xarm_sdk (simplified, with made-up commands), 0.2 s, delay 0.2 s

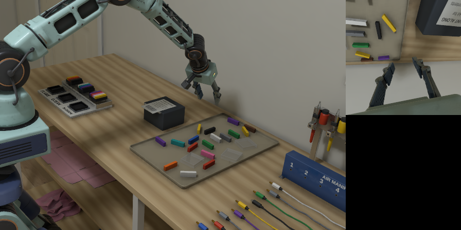R 774 49 878, 50 23 -83, -42 91 0, 60. Base. Camera -224 -1047 1533, 54 71 -45, 81 -58 6
arm.set_servo_cartesian([774.2, 48.9, 877.6, -179.8, 33.6, -155.1])
arm.set_gripper_position(371)
base.move(0.0, 0.0, 0.0)

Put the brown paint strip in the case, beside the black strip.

arm.set_servo_cartesian([837.0, -33.7, 875.8, -179.6, 38.7, -164.7])
